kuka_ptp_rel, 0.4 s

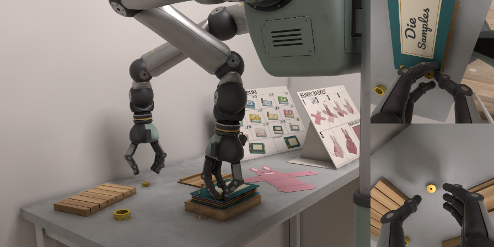R joints 87 -1 -126 52 -59 19 -93, 625 -47 59, -1 0 -100, -46 -89 1, 44, tips 0 -32 145, 23 30 147, 0 30 146, -23 30 146. L joints 95 -7 -132 129 -58 -27 -141, 273 39 67, 14 0 -99, -99 0 -14, 17, tips 0 11 144, 23 1 141, 0 -23 148, -23 1 141. Torso joints 818. Base. Camera -289 830 376, 64 -76 -14, -77 -64 -4

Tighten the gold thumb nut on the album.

R: GRIP(44.3)
L: PTP_REL {A1 1.15, A2 1.28, A3 -1.99, A4 1.40, A5 4.12, A6 -2.24, A7 -19.17}
L: GRIP(1.3)
